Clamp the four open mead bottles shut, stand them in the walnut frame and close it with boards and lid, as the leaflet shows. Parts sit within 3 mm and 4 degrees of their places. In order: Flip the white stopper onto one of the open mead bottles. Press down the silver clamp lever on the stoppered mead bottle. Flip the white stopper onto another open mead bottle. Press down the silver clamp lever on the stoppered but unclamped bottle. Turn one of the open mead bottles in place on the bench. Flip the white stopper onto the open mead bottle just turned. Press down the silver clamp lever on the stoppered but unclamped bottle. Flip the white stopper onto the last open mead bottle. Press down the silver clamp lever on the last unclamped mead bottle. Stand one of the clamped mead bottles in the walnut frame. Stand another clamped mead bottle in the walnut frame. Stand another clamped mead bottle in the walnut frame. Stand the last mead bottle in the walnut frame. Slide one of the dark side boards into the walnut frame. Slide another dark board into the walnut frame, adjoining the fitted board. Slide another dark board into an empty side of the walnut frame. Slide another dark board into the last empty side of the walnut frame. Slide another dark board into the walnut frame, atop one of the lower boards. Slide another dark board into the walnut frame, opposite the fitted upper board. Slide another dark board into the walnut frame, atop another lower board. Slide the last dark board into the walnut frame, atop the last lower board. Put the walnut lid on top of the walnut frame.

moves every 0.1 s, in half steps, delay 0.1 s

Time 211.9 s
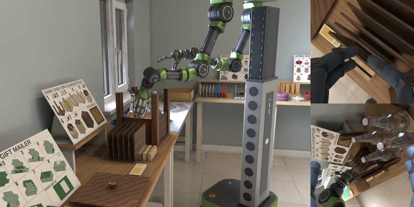C512 R515543750429565473553575539126t500425645i512574646m488574646e643543799 L473599655476590463459525588016t500517645i512484646m488484647e566540707

L509512480523434506500
L509514480523434506500
L509514482523434506500
L507514482523434504500
L507512482523434504500
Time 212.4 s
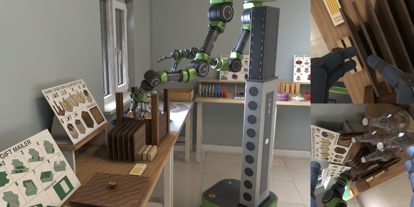C512 R515543750429565473553575539126t500425645i512574646m488574646e643543799 L474603651490595472419509559016t500517645i512484646m488484647e566539705

L505512485523436506500
L506514487521442506500
L506524491515458503500
L505530495509476503500
L504524499502490502500
